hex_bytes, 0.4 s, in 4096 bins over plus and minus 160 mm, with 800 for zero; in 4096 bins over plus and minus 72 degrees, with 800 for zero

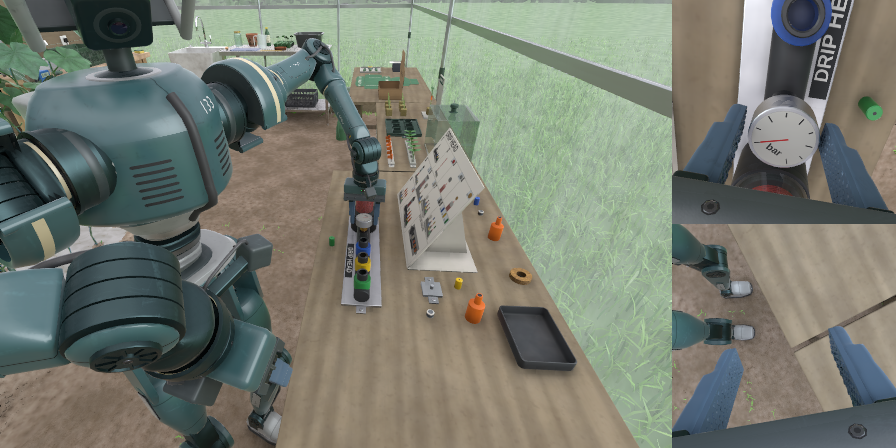R -97 345 230, 15 90 40, 94 -1 -35, 66. L 75 546 826, 1 100 0, -99 1 16, 55. Base. Camera 648, -1 56 83, 100 1 0

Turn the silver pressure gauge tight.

8008008008008008006767FF7FD7FE7FA7F62DC7F3800800800
